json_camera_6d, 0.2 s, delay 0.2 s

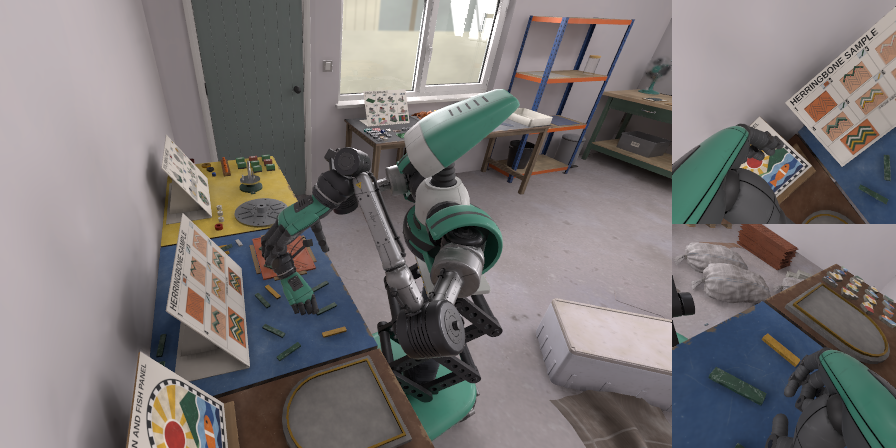R -84 265 1068, 14 76 64, 57 47 -68, 10, tips 18 29 106, 18 65 108, 6 43 74, -10 41 66, -21 39 59. L -81 55 706, -3 84 55, 98 -9 18, 96, tips 15 12 123, 21 -106 124, 4 -106 125, -13 -107 122, -28 -104 102. Base. Camera 837, 3 -84 -55
{"right": {"position": [-0.084, 0.265, 1.068], "rotation": [0.813, -0.456, 0.363, 0.565, 0.465, -0.681], "gripper": 0.010, "thumb": [0.018, 0.029, 0.106], "index": [0.018, 0.065, 0.108], "middle": [0.006, 0.043, 0.074], "ring": [-0.010, 0.041, 0.066], "little": [-0.021, 0.039, 0.059]}, "left": {"position": [-0.081, 0.055, 0.706], "rotation": [-0.202, -0.541, 0.817, 0.979, -0.086, 0.185], "gripper": 0.096, "thumb": [0.015, 0.012, 0.123], "index": [0.021, -0.106, 0.124], "middle": [0.004, -0.106, 0.125], "ring": [-0.013, -0.107, 0.122], "little": [-0.028, -0.104, 0.102]}, "base": [0.000, 0.000, 0.000]}

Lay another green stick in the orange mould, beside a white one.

{"right": {"position": [-0.059, 0.266, 1.081], "rotation": [0.814, -0.455, 0.361, 0.563, 0.466, -0.683], "gripper": 0.010, "thumb": [0.018, 0.028, 0.106], "index": [0.017, 0.065, 0.107], "middle": [0.006, 0.043, 0.074], "ring": [-0.010, 0.041, 0.066], "little": [-0.021, 0.039, 0.059]}, "left": {"position": [-0.080, 0.055, 0.706], "rotation": [-0.202, -0.541, 0.816, 0.979, -0.086, 0.185], "gripper": 0.096, "thumb": [0.015, 0.012, 0.123], "index": [0.021, -0.106, 0.124], "middle": [0.004, -0.106, 0.125], "ring": [-0.013, -0.107, 0.122], "little": [-0.028, -0.104, 0.102]}, "base": [0.000, 0.000, 0.000]}
